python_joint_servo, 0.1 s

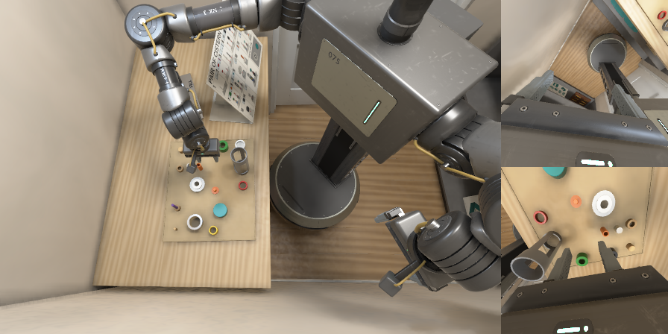R joints 92 30 -111 110 -70 -6 116, 471 -216 152, 0 0 -100, 79 -61 0, 50. L joints -10 139 38 140 -58 49 160, 305 317 471, -11 0 -99, -23 -97 3, 110. Torso joints 814. Base. Camera 530 178 1045, -17 -29 -94, -79 62 -5
right.servo_j([1.601, 0.532, -1.937, 1.924, -1.230, -0.098, 2.023])
right.gripper.move(0.050)
left.servo_j([-0.181, 2.424, 0.658, 2.435, -1.011, 0.847, 2.794])
left.gripper.move(0.110)
torso.move(0.814)
base.move(0.000, 0.000, 0.000)

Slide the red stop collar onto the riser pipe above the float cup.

right.servo_j([1.524, 0.416, -1.910, 1.906, -1.244, -0.159, 2.350])
left.servo_j([-0.182, 2.424, 0.659, 2.436, -1.011, 0.846, 2.795])
